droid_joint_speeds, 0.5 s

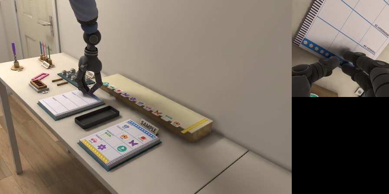R joints 101 11 -127 87 -51 17 38, 802 30 -14, -7 9 -99, -62 78 11, 4, tips 0 -13 176, 15 13 178, -15 14 178. Torso joints 787. Camera 380 -1062 530, 51 74 -44, 84 -55 5

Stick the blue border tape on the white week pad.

[-0.01, 0.05, 0.02, -0.01, -0.08, 0.01, -0.51, 0.95, 0.000, 0.003, -0.002, 0.000, 0.000, 0.000, 0.000, 0.000, 0.000, 0.008]
